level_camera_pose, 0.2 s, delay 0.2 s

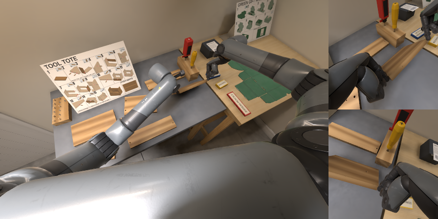R 272 580 516, -6 87 -49, -25 46 85, 0, tips 24 43 81, 23 47 124, 6 44 75, -13 40 67. L 65 583 417, 42 87 -26, 10 -32 -94, 0, tips 23 -44 81, 23 -47 124, 6 -43 75, -13 -40 67. Base. Head -9 62. Camera 699, 0 89 46, 100 0 0
R568645379494587451475546585000t500500500i500500500m500500500r500500500 L516646354542587474510468406000t500500500i500500500m500500500r500500500 B500500500 E500500

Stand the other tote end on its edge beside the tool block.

R564644385500578438478561577000t501500499 L514644360548578461506453412000i501494502
